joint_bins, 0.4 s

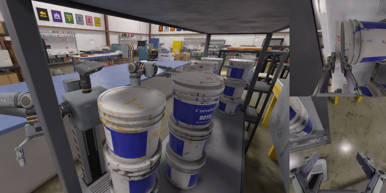R joints 31 121 135 109 -79 -136, 386 -332 1134, 43 -16 -89, -11 -99 12, 106. L joints 72 -11 117 -21 -98 -97, 566 221 1414, 98 18 0, 0 0 -100, 12. Torso joints 632. Camera 922 -334 1557, -64 66 -39, 72 70 1

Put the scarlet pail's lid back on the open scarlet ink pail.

128 129 128 129 129 128 255 132 133 123 90 132 125 1 128
